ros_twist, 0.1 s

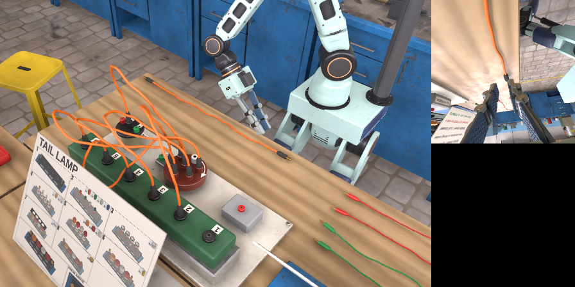R 304 -74 81, 3 70 -72, -100 -3 -8, 22. Base. Camera 1143 438 905, -57 -47 -68, -65 76 2

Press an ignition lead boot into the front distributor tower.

twist: {linear: {x: -0.007, y: 0.034, z: -0.055}, angular: {x: 0.07, y: 0.16, z: -0.10}}
gripper: {position: 0.022}
cmd_vel: {linear: {x: 0.000, y: 0.000}, angular: {z: 0.00}}
